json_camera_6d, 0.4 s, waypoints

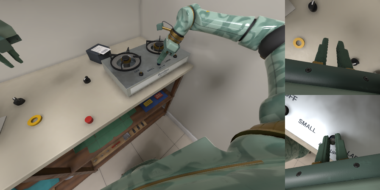R 96 -195 533, -41 52 75, 12 -78 61, 13. L -465 -120 341, -38 43 82, 38 -74 56, 20. Base. Camera 411, 0 -60 -80
{"right": {"position": [0.096, -0.195, 0.533], "rotation": [-0.906, -0.337, -0.256, 0.118, -0.782, 0.612], "gripper": 0.013}, "left": {"position": [-0.465, -0.120, 0.341], "rotation": [-0.845, -0.522, -0.116, 0.380, -0.739, 0.556], "gripper": 0.020}, "base": [0.000, 0.000, 0.000]}

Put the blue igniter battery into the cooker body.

{"right": {"position": [0.096, -0.192, 0.537], "rotation": [-0.906, -0.338, -0.254, 0.119, -0.781, 0.613], "gripper": 0.000}, "left": {"position": [-0.465, -0.121, 0.341], "rotation": [-0.845, -0.522, -0.116, 0.379, -0.739, 0.557], "gripper": 0.020}, "base": [0.000, 0.000, 0.000]}
